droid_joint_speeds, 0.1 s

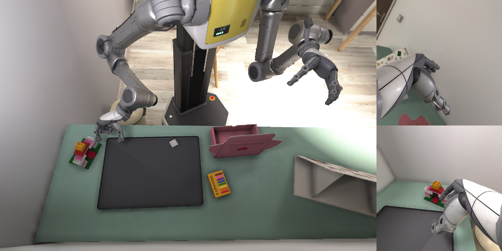R joints -37 36 7 134 -11 -100 141, 234 -616 114, 44 -31 -84, -59 -80 -1, 41, tips 13 13 130, 16 92 134, 7 47 80, -11 43 71. L joints 20 -7 2 144 -162 82 -113, 525 15 441, 47 -86 -20, -88 -46 -10, 104, tips 9 10 133, 25 -112 135, 6 -113 135, -11 -113 131. Torso joints 778. Base. Camera 677 -520 943, -38 25 -89, 47 88 5

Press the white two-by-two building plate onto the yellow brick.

[0.08, -0.08, -0.64, 0.08, -0.50, 0.06, 0.00, 0.73, 0.004, 0.028, -0.007, 0.000, -0.035, -0.025, 0.000, 0.000, 0.000, 0.000, 0.000, 0.000, 0.00, 0.00, 0.00, 0.00, 0.00, 0.00, 0.00, 0.00, 0.000, 0.000, 0.000, 0.000, 0.000, 0.000, 0.000, 0.000, 0.000, 0.000, 0.000, 0.000, -0.001, 0.000, 0.000, 0.00]
